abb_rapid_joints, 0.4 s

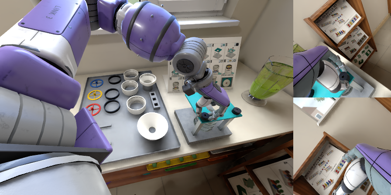R joints -38 16 4 130 66 41 43, 264 -315 94, 98 21 0, 21 -98 0, 96, tips 15 -12 123, 21 106 124, 4 106 125, -13 107 122. L joints 145 54 -126 125 82 -35 22, 455 108 168, -1 0 -100, -63 78 0, 19, tips 15 -29 124, 24 -63 125, 6 -63 125, -10 -41 57. Torso joints 400. Base. Head 50 46. Camera 148 61 500, 45 53 -72, 76 -65 0
T_ROB_R: MoveAbsJ [-37.7,15.8,4.3,129.6,66.3,41.2,43.1], vmax, fine, tool0;
T_ROB_R: g_MoveTo 96.0;
T_ROB_R: Set_thumb [14.9,-12.1,123.0];
T_ROB_R: Set_index [21.1,105.7,124.2];
T_ROB_R: Set_middle [4.0,106.4,125.3];
T_ROB_R: Set_ring [-12.5,106.7,121.6];
T_ROB_L: MoveAbsJ [145.3,54.2,-125.8,124.5,81.6,-35.0,22.3], vmax, fine, tool0;
T_ROB_L: g_MoveTo 18.9;
T_ROB_L: Set_thumb [15.0,-29.0,124.2];
T_ROB_L: Set_index [23.9,-62.8,125.2];
T_ROB_L: Set_middle [6.1,-63.0,125.1];
T_ROB_L: Set_ring [-9.8,-41.3,57.1];
Set_torso [399.9];
Set_base [0.0,0.0,0.0];
Set_head [49.8,46.3];

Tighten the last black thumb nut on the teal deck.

T_ROB_R: MoveAbsJ [-37.8,15.8,4.4,129.9,66.4,41.1,43.0], vmax, fine, tool0;
T_ROB_R: Set_thumb [14.9,-12.0,123.1];
T_ROB_R: Set_index [21.1,105.6,124.2];
T_ROB_R: Set_middle [3.9,106.3,125.3];
T_ROB_R: Set_ring [-12.6,106.7,121.6];
T_ROB_L: MoveAbsJ [133.5,53.1,-112.0,110.3,118.5,-47.2,-41.3], vmax, fine, tool0;
T_ROB_L: g_MoveTo 4.4;
T_ROB_L: Set_thumb [15.0,-41.0,121.2];
T_ROB_L: Set_index [22.8,-56.2,123.4];
T_ROB_L: Set_middle [6.1,-57.4,123.4];
T_ROB_L: Set_ring [-9.8,-41.5,56.7];
Set_torso [398.6];
Set_base [0.1,-0.1,0.0];
